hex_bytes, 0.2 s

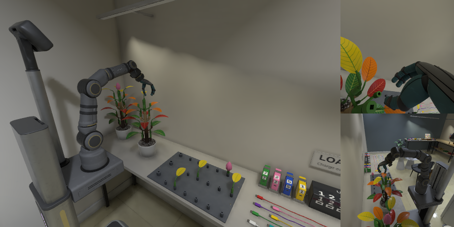R -156 244 1093, 0 100 -2, 95 0 31, 31, tips 12 17 104, 21 61 106, 5 61 105. Base. Camera 715, -1 34 94, 100 2 0

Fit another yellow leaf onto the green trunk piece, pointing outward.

5E18AB8D77EF7C25E69F0800800800800800800800800800800800800
